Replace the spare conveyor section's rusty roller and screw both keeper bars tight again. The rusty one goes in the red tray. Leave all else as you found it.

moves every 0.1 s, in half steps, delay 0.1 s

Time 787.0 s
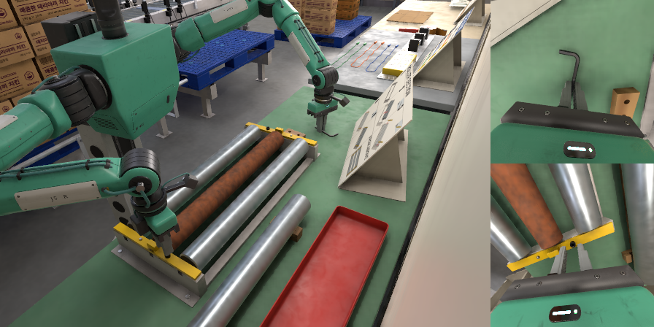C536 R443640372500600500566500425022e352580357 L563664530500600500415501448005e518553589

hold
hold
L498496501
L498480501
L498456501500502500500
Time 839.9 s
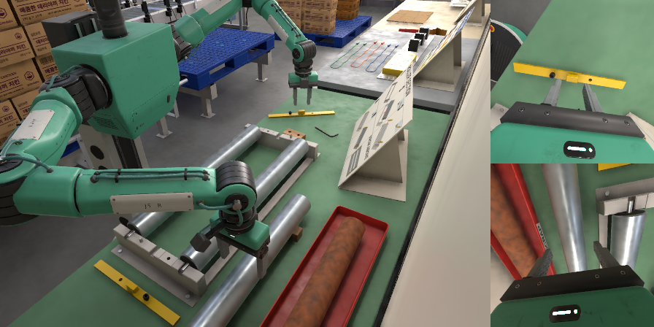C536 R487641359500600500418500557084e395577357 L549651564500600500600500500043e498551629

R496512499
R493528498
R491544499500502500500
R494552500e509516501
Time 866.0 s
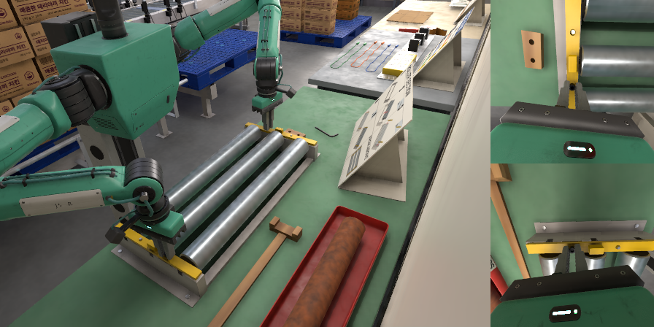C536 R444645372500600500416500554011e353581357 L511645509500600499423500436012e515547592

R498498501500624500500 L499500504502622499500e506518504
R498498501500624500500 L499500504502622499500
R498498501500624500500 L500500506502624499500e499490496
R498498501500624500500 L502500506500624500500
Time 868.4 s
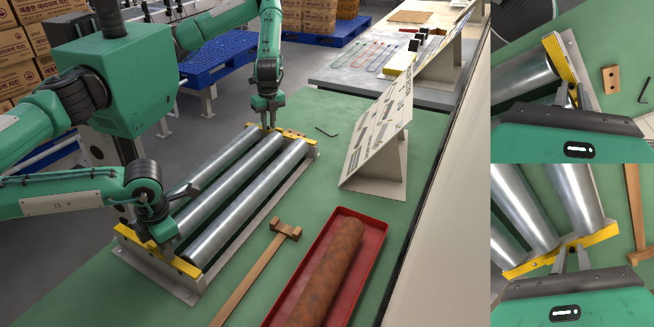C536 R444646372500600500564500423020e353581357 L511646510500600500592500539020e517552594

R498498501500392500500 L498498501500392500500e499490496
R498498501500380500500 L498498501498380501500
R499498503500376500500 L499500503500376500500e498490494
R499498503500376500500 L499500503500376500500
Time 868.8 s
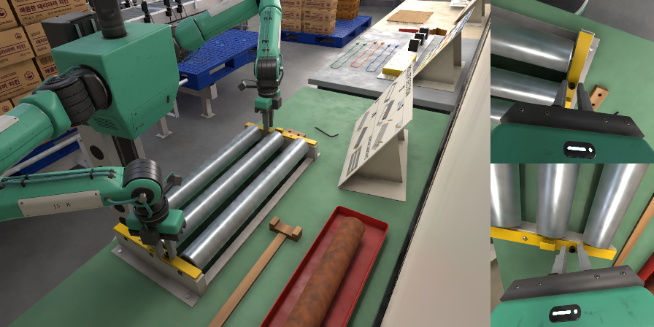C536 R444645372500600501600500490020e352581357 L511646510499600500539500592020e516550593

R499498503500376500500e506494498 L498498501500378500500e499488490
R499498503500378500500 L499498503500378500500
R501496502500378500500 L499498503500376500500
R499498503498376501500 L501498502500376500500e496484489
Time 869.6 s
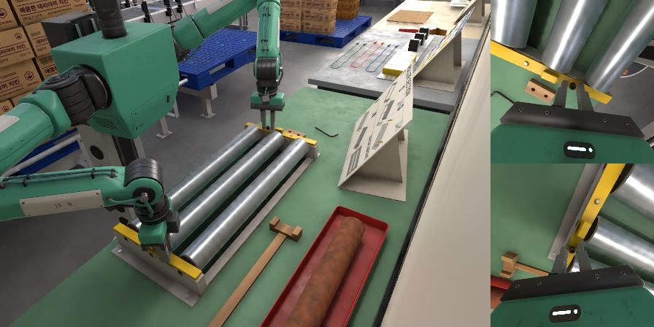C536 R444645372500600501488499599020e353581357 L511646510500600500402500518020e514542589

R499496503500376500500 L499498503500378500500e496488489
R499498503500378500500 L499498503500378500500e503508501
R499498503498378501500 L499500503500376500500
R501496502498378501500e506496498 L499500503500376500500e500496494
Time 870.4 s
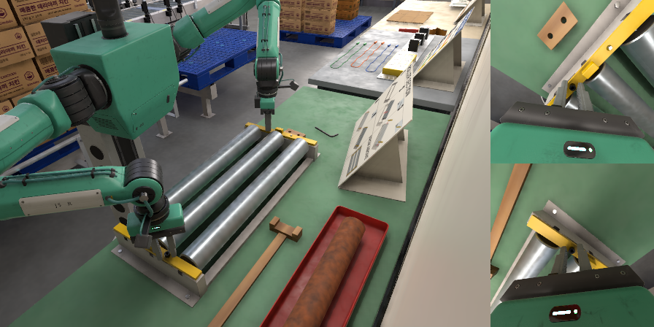C536 R444645372500600500405499468020e353581357 L511646510500600500503500400020e513541588

R498498501500376500500 L499498503500376500500e503510503
R499498503500378500500 L499500503499376498500e501502497
R499498504500404500480 L499498503499404498480
R499498503500450500500 L499498503500452500500
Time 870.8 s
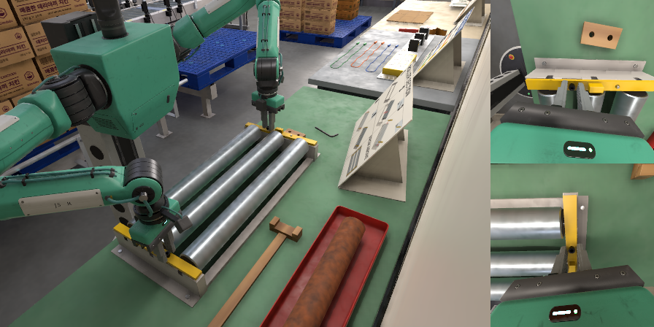C536 R444645372500600500464500407018e353581357 L511646510500600500579500438020e513540587

hold
hold
R498498501500528500500 L501498502500526500500
R498498501499576498500 L501498502500574500500
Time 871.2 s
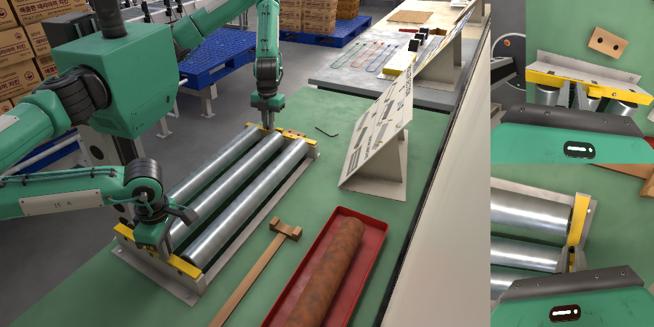C536 R444645372500600500475500403011e353581357 L511646510500600500585500447011e513539587

R498498501497610499500 L501498502500610500500
R498498501500622500500e508494499 L499498503500622500500e509528514
R498498501500624500500 L499498503500624500500
R498498501498624501500 L499498503500624500500
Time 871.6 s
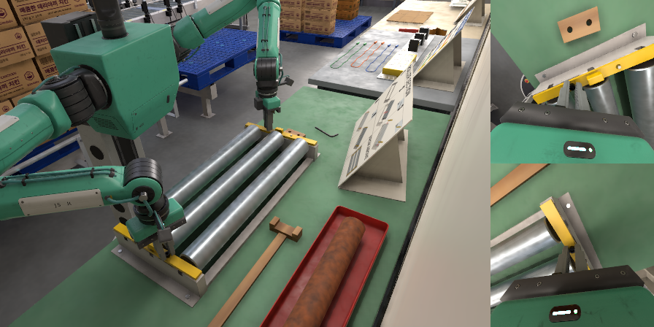C536 R444645372500600500415500448011e353581357 L511646509500600500524500403011e514542589

R498498501498624501500 L499498503500622500500e508522510
R498498501500624500500 L499498503500624500500
R498498501500624500500 L499498504500624500500
R498498501500626500500 L499498504500622500500e505520509
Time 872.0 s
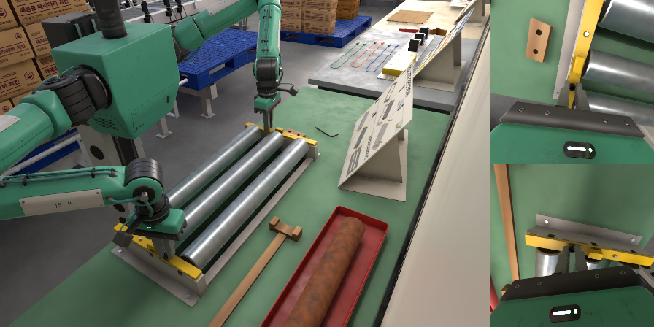C536 R444645372500600500406500534011e353581357 L511646509500600500439500421011e515546591

R498498501500624500500 L499498504500622500500
R498498501500624500500e504496499 L499498504500622500500e505518507
R498498501500624500500 L500498506501622497500
R498498501498624501500 L500498506501622497500
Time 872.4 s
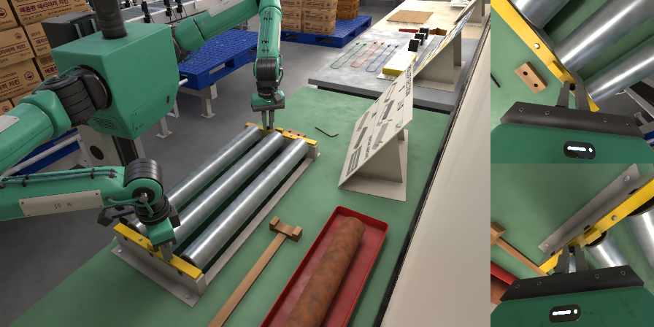C536 R444645372500600501468499595011e353581357 L511646509500600499400500498011e516550593

R496498501500624500500 L502498506502622499500e499492492
R496498501500624500500 L502498506502622499500
R498498501500624500500 L502498506499624498500
R499498503501624502500e506498500 L502498506499622498500
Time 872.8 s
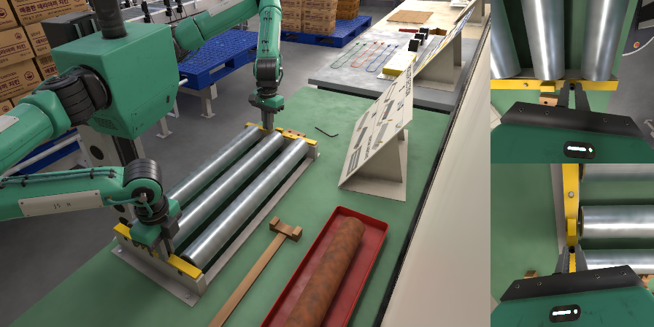C536 R444646372501600501553499585011e352581357 L510646509499600500436500577011e516550593

R499498503500624500500 L504498505501622497500
R499498503500624500500 L503498503501622497500e499490492
R499498503500622500500 L503498503499622498500
R499498503500622500500 L503498503499622498500
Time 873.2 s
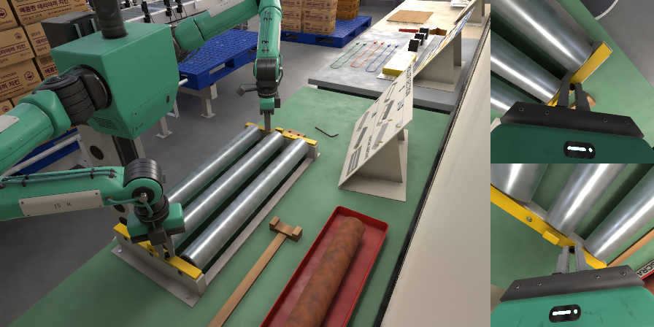C536 R444646372500600500599500511011e353581357 L510646509499600500519500598011e516550593

R499498503500622500500e501496502 L503498503499622498500
R499498503499624498500 L503498503499624498500
R499498503499596498500 L503498501499596498500
R499498503500548500500 L503498501499548498500
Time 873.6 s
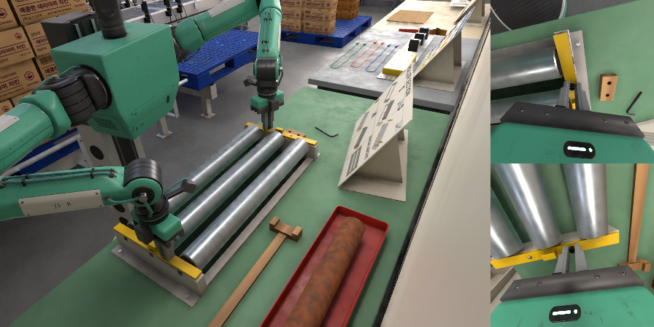C536 R444646372500600500572500431011e353581357 L511646510499600501588500548011e516551593

R499498503500514500500
hold
hold
R499498503500500500514 L503498501499500498514
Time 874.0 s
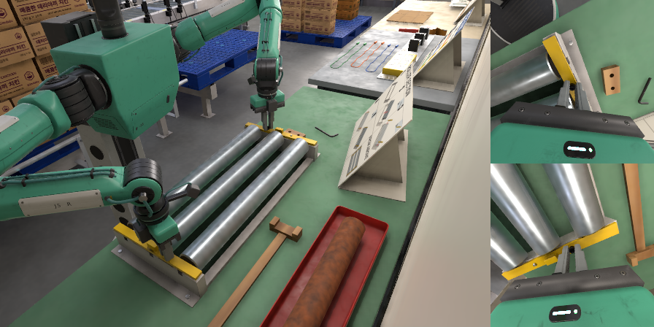C536 R444646372500600500563500422011e353581357 L511646510500600501593500537011e516551593

R499498503500500500509 L503498501499500498508
hold
hold
R499498503500472500500 L496500501498472501500
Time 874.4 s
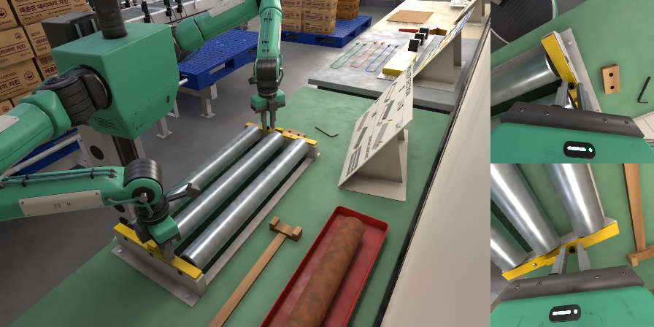C536 R444646372500600500563500422020e352581357 L511646510500600500593500537019e516551593

R499498503500426500500 L496500501498426501500e501500496
R499498503500390500500 L499498503500392500500
R498498501500380500500 L499498503500380500500
R498498501500376500500e506494498 L499498503500376500500e497488492
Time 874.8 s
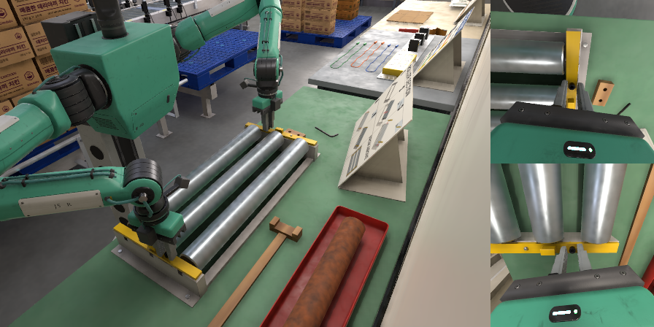C536 R444646372500600501595500469020e352581357 L511646510500600500559500581019e516550593

R499496503500378500500 L499498503500376500500
R501496502498378501500 L499500503500376500500
R499498503498378501500 L499500503500378500500e497486491
R499498503500376500500 L499498503500378500500
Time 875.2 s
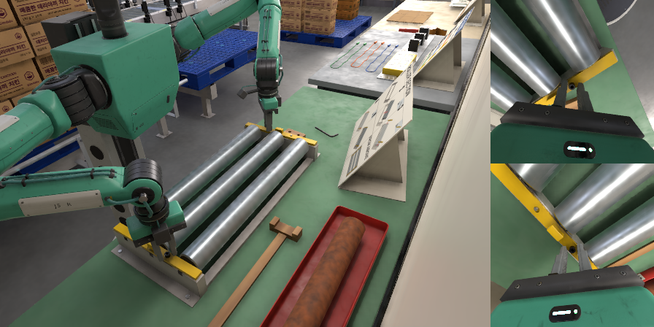C536 R444646372500600500584500554020e353581357 L511646510500600500473500596019e515547591

R499498503500378500500 L499498503500378500500
R499498503500378500500e506494498 L499498503500378500500e496484489
R498498501498378501500 L499498503500378500500
R501496502498376501500 L501498502500376500500
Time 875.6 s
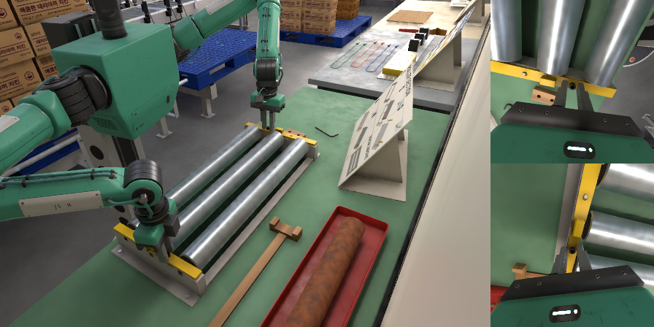C536 R443646372500600501511499599020e353581357 L511646510500600500408500540019e514543589

R499498503500376500500 L501498502500376500500
R499498503500378500500 L498500501500378500500e504504499
R498498501500378500500 L499500503499378498500e506514506
R499496503498376501500 L499500504497376499500
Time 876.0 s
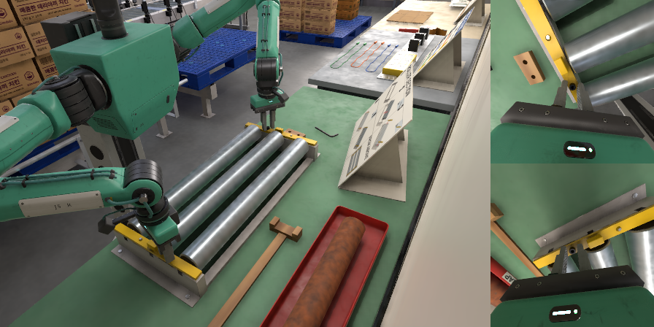C536 R443646371500600500430500571020e353581357 L511646509500600500411500454019e513540587

R499496503498376501500 L499498503498376501500e501504497
R499498503500378500500 L496498501500378500500e505510502
R499500503500376500500 L499498503500376500500
R499498503500376500500e504494499 L499498503500376500500e497492492
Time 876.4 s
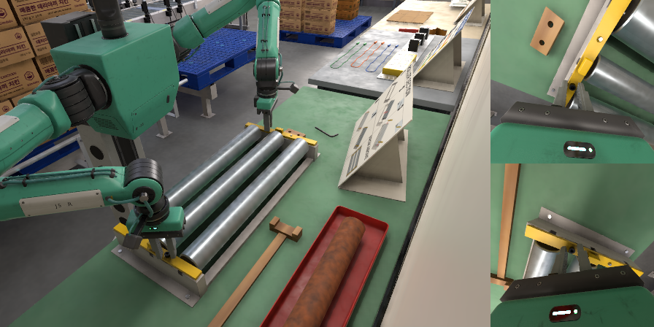C536 R444646372500600500401500489020e353581357 L511646510500600501481501402019e513541588

R499498503500378500500 L499498503498378501500e503508503
R501496502500378500500 L499500503498378501500e503508503
R499498503498378501500 L499500504500378500500
R499498503498404501480 L499498503500404500480
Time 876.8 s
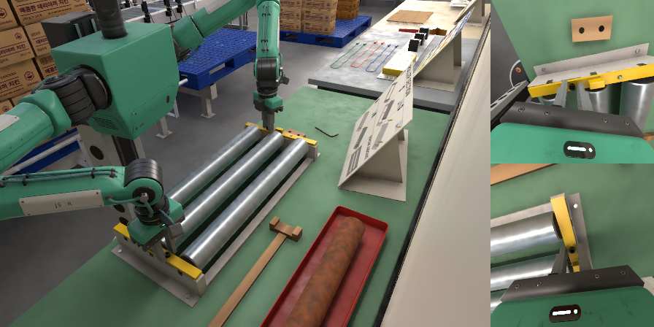C536 R444646372500600500446500416020e353580357 L511646510500600500564500423019e513540588

R496498501500450500500 L498498501499450498500e498494494
hold
hold
R498498501500528500500 L500498500500528500500
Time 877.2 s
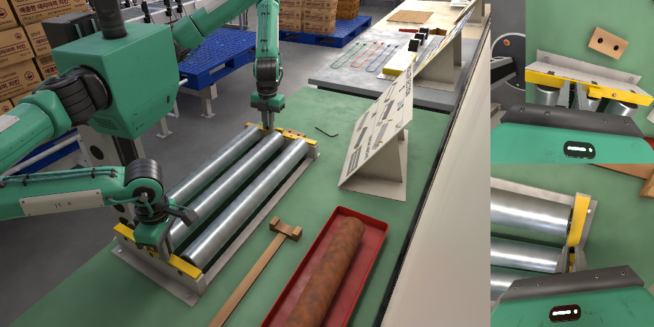C536 R444646372500600500477500403011e353581357 L511646510500600500586500449011e512538586

R498498501500574500500 L500498500500574500500
R498498501500610500500 L498498501500610500500
R498498501500622500500 L499498503500622500500e512528515
R498498501500624500500 L499498503500624500500
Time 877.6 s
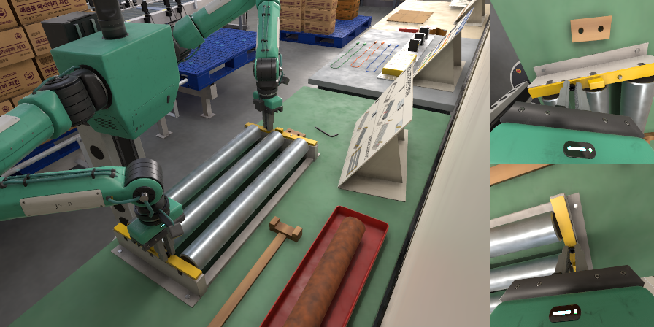C536 R444646372500600500428500431011e353581357 L511646510500600501544500410011e513540587

R498498501499624498500 L499498503500622500500
R498498501497624499500 L499498503500622500500e506524511
R498498501500622500500e506496500 L499498503500622500500
R498498501500624500500 L497498503500624500500
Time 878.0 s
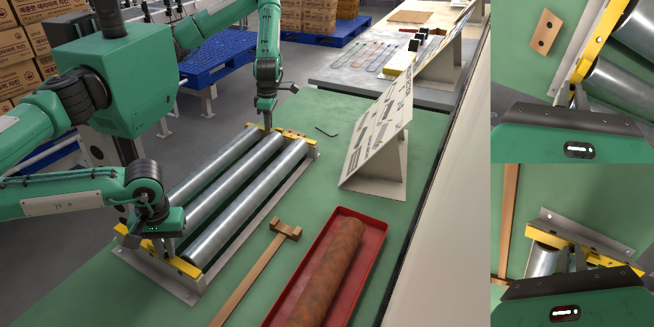C536 R444646372500600500401500512011e353581357 L511646509500600500459500409011e515545590

R498498501500624500500 L498498505500624500500e505520509
R498498501500624500500e506500500 L499498504502624499500
R498498501500624500500 L499498504502624499500
R498498501500624500500 L500498506502622499500e504518505
